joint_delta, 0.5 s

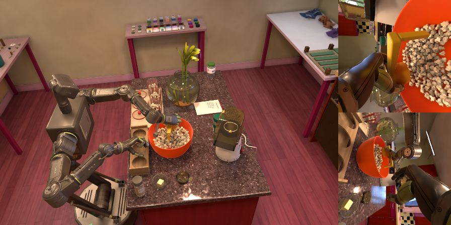R joints 127 80 -111 130 78 -36 -18, 472 -237 1168, 71 -7 -70, 34 91 25, 42, tips 15 19 124, 24 75 125, 6 76 125, -10 40 66, -21 39 59. L joints 100 -5 -99 54 55 -95 38, 624 42 1090, -2 65 -76, -100 5 7, 67, tips 17 -6 125, 21 -88 126, 4 -89 125, -13 -90 121, -28 -85 109. Torso joints 449. Base. Camera 671 -1177 2267, -3 75 -66, 100 -2 -7

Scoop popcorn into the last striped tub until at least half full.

R500500500500500500500501t500499500i500500500r500500500l500500500 L500501500502500500501485t500469496i500517500m500509499r501503500l500500500 B500500500
